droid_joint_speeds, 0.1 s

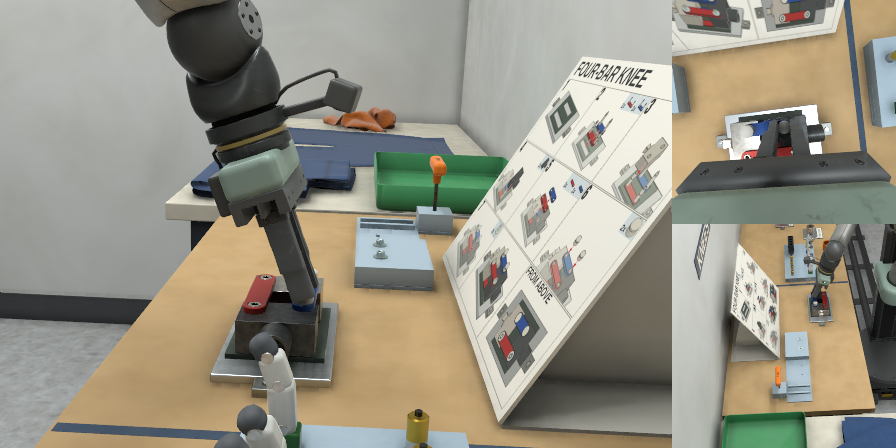R joints 118 20 56 129 -54 31 -109, 171 -424 69, -1 -34 -94, -100 4 0, 17. Torso joints 405. Camera -444 -470 282, 97 3 -25, 4 -100 4

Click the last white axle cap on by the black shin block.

[0.02, -0.01, 0.02, -0.01, 0.03, 0.01, -0.03, 1.00, 0.002]
